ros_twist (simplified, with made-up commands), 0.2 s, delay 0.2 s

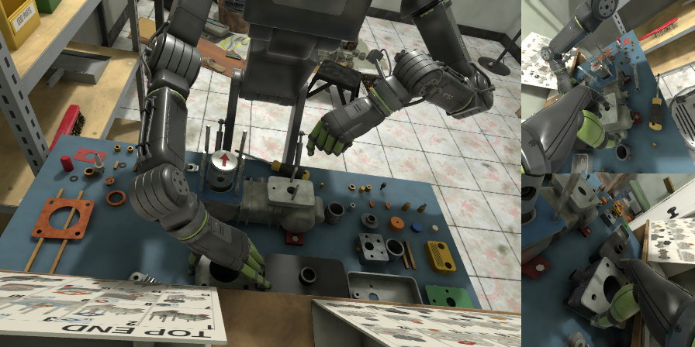R 621 -123 79, 21 2 -98, -8 100 0, 96, tips 16 -5 124, 21 109 120, 4 107 125, -12 107 121, -38 121 88. L 371 73 182, -1 0 -100, -31 95 0, 39, tips 15 -10 124, 15 -84 125, 7 -43 74, -10 -40 66, -21 -39 60. Base. Camera 892 -154 662, -66 13 -74, -1 98 18

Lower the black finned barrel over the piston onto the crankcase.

right_twist: {linear: {x: -0.008, y: -0.001, z: 0.011}, angular: {x: 0.00, y: 0.00, z: 0.00}}
right_gripper: {position: 0.083}
right_thumb: {thumb_x: 0.000, thumb_y: 0.000, thumb_z: 0.000}
right_index: {index_x: 0.000, index_y: 0.000, index_z: 0.000}
right_middle: {middle_x: 0.000, middle_y: 0.000, middle_z: 0.000}
right_ring: {ring_x: 0.000, ring_y: 0.000, ring_z: 0.000}
right_little: {little_x: 0.000, little_y: 0.000, little_z: 0.000}
left_twist: {linear: {x: 0.000, y: 0.000, z: 0.000}, angular: {x: 0.00, y: 0.00, z: 0.00}}
left_gripper: {position: 0.039}
left_thumb: {thumb_x: 0.000, thumb_y: 0.000, thumb_z: 0.000}
left_index: {index_x: 0.000, index_y: 0.000, index_z: 0.000}
left_middle: {middle_x: 0.000, middle_y: 0.000, middle_z: 0.000}
left_ring: {ring_x: 0.000, ring_y: 0.000, ring_z: 0.000}
left_little: {little_x: 0.000, little_y: 0.000, little_z: 0.000}
cmd_vel: {linear: {x: 0.000, y: 0.000}, angular: {z: 0.00}}
